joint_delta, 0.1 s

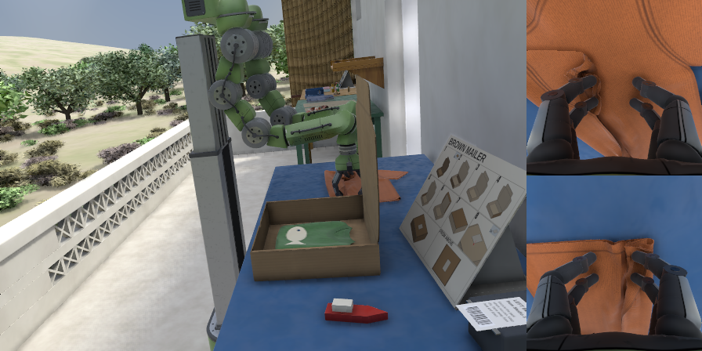R joints 2 -25 45 77 139 120 -43, 409 -212 26, 0 0 -100, -100 0 0, 49, tips 19 -33 146, 18 33 147, -18 33 147, -18 -33 147. L joints -24 2 19 78 43 -124 -144, 452 34 24, 0 0 -100, 85 -52 0, 50, tips 18 33 146, 18 -33 147, -18 -33 147, -18 33 146. Torso joints 785. Base. Camera 337 -1742 544, -14 95 -26, 99 12 -12

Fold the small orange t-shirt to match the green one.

R500493501506500499500490t500504500i500494500m500495500r500505500 L500493502506501499500490t500495500i500505500m500505500r500495500
